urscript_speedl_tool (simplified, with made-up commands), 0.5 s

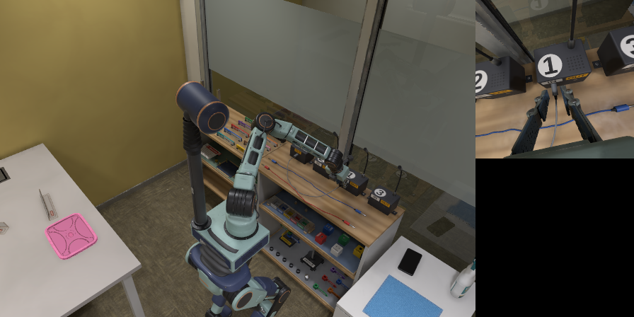R 516 1288 1373, 35 87 35, 71 0 -70, 30. Base. Camera 1351, -1 63 77, 100 1 0

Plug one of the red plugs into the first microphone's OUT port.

speedl(in_tool([-0.013, 0.012, -0.057, -0.06, 0.00, 0.11]), a=5)
rq_move(199)
set_base([0.000, 0.000, 0.000])
